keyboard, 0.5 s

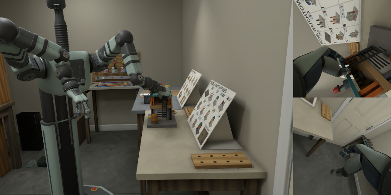R -278 265 895, 0 100 1, 74 1 -68, 52, tips 12 7 105, 20 71 105, 5 72 106, -9 34 55. L 98 292 1299, 4 58 82, -100 0 5, 15, tips 12 -19 105, 13 -58 106, 5 -37 58, -8 -35 51. Base. Camera 1267, -1 22 98, 100 4 0

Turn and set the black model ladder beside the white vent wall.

R> x1 L> x15
